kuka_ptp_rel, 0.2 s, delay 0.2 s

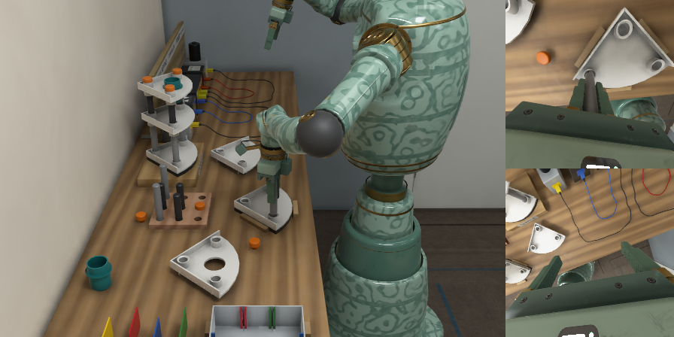R joints 62 61 -36 126 132 -142 107, 419 -309 337, 27 0 -96, 0 -100 0, 110. L joints 61 70 -91 131 85 -89 82, 298 288 93, 0 1 -100, -17 -99 -1, 19. Torso joints 390. Base. Camera 74 1489 850, 20 -85 -48, -98 -22 -2

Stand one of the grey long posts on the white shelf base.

R: PTP_REL {A1 0.34, A2 -0.30, A3 -0.37, A4 -0.25, A5 0.04, A6 -0.22, A7 0.21}
L: PTP_REL {A1 -1.36, A2 -0.70, A3 -0.28, A4 -1.75, A5 -1.80, A6 1.71, A7 -1.06}
L: GRIP(0.0)
